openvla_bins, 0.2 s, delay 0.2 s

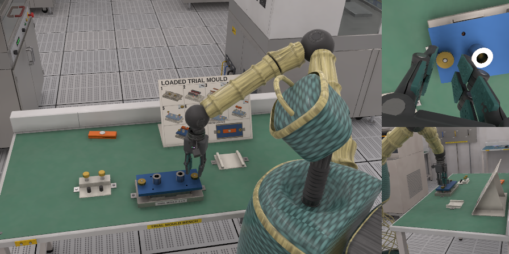R 15 157 1584, -3 83 55, -96 -18 22, 34. Base. Camera 1122, 3 -83 -56

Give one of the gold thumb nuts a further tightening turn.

128 133 131 128 128 128 78 128 128 128
